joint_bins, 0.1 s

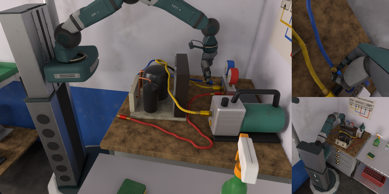R joints 5 53 67 52 -89, 691 -85 291, 5 -61 -79, 15 79 -60, 4, tips 17 33 123, 16 60 125, 7 45 62. Torso joints 680. Base. Camera 402 -918 735, 0 85 -53, 100 -1 -2

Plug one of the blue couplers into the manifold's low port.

128 129 126 129 128 0 128 128 128 128 128 128 128 128 128 128 128 128 128
